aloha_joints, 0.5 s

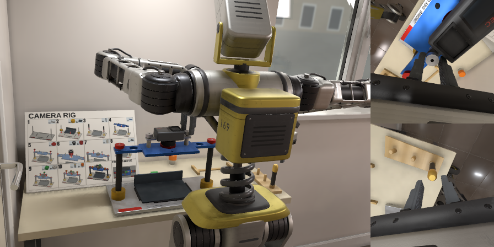R joints 99 90 -125 128 -107 70 101, 282 -359 148, 0 0 -100, -87 -50 0, 36. L joints 95 20 -95 114 -87 85 32, 336 18 262, 0 0 -100, 88 47 0, 28. Torso joints 478. Base. Camera -772 477 668, 88 -36 -30, -35 -93 8
[1.656, 0.349, -1.655, 1.992, -1.519, 1.489, 0.559, 0.25, 1.728, 1.575, -2.186, 2.232, -1.864, 1.213, 1.759, 0.33, 0.478, 0.000, 0.000, 0.000]

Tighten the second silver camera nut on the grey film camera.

[1.632, 0.349, -1.632, 1.993, -1.535, 1.511, -0.376, 0.18, 1.727, 1.574, -2.186, 2.231, -1.864, 1.213, 1.759, 0.33, 0.478, 0.000, 0.000, 0.000]
